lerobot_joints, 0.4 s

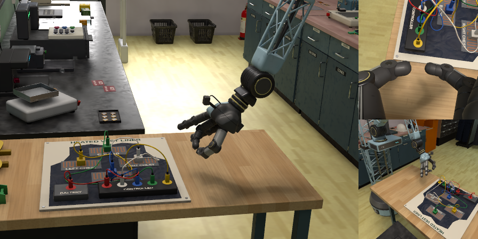R joints -5 36 -2 122 -2 -18 92, 783 40 991, 65 3 -76, 6 -100 1, 23, tips 0 -24 158, 30 125 157, 0 22 160, -30 125 157. Torso joints 591. Base. Camera 1180 1562 1701, -20 -91 -36, -98 20 4
{"j1.pos": -4.9, "j2.pos": 35.9, "j3.pos": -2.0, "j4.pos": 121.5, "j5.pos": -2.4, "j6.pos": -18.0, "j7.pos": 92.3, "grip.pos": 15, "thumb_x.pos": 0.0, "thumb_y.pos": -24.4, "thumb_z.pos": 157.5, "index_x.pos": 30.3, "index_y.pos": 124.7, "index_z.pos": 157.0, "middle_x.pos": 0.0, "middle_y.pos": 21.9, "middle_z.pos": 160.0, "ring_x.pos": -30.3, "ring_y.pos": 124.7, "ring_z.pos": 157.0, "t1.pos": 591.4, "forward.pos": 0.0, "left.pos": 0.0, "turn_left.pos": 0.0}

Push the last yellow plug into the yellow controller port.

{"j1.pos": -4.1, "j2.pos": 27.2, "j3.pos": -1.0, "j4.pos": 122.3, "j5.pos": -2.2, "j6.pos": -1.1, "j7.pos": 91.7, "grip.pos": 15, "thumb_x.pos": 0.0, "thumb_y.pos": -24.2, "thumb_z.pos": 157.6, "index_x.pos": 30.3, "index_y.pos": 124.4, "index_z.pos": 157.4, "middle_x.pos": 0.0, "middle_y.pos": 22.5, "middle_z.pos": 159.8, "ring_x.pos": -30.3, "ring_y.pos": 124.9, "ring_z.pos": 156.7, "t1.pos": 591.3, "forward.pos": 0.0, "left.pos": 0.0, "turn_left.pos": 0.0}
